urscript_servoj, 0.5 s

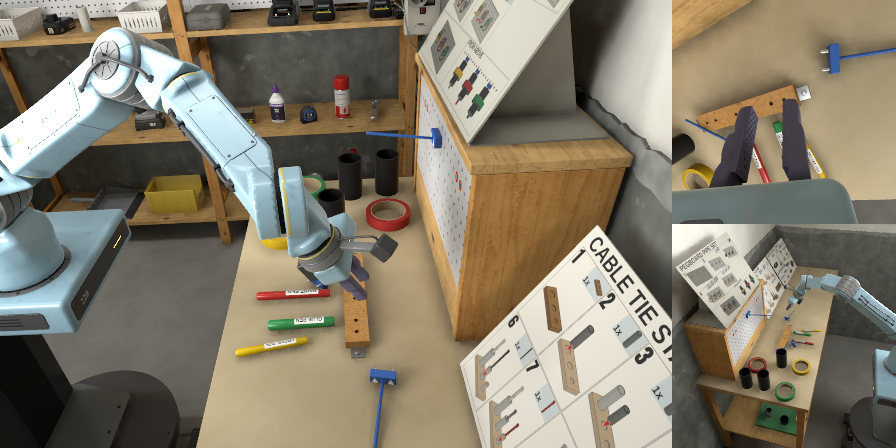R joints 1 54 -43 76 53 63 109, 719 -230 151, 49 9 -87, -14 -97 -18, 24. Torso joints 496. Camera 705 -761 643, -2 82 -57, 100 -1 -5
servoj([0.0231, 0.9363, -0.7560, 1.3181, 0.9236, 1.0919, 1.8953])
rq_move(170)
set_torso([0.496])

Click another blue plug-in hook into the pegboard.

servoj([0.1269, 1.0612, -0.7447, 1.2126, 0.9403, 1.1442, 1.8668])
